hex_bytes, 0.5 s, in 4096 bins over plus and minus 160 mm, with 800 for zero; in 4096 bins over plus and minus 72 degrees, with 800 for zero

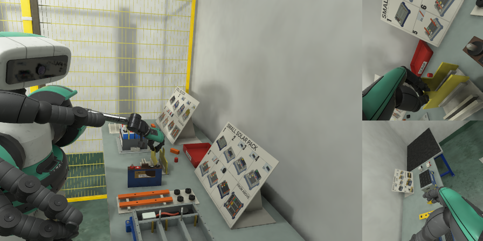R -85 131 241, 91 36 21, 5 41 -91, 96, tips 15 -12 123, 21 106 124, 4 106 125, -13 107 122, -28 104 102. L -87 588 1259, -10 86 50, -96 5 -26, 0, tips 15 -39 124, 25 -52 126, 6 -53 125, -10 -40 60, -21 -40 55. Base. Camera 700, 2 33 95, 100 -7 0

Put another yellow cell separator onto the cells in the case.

80080080080080080000080080080080080080080080080080080080080080080040C82F49D800800800FE88008008008008008008008008008027F17E57F57FE7E3800800800
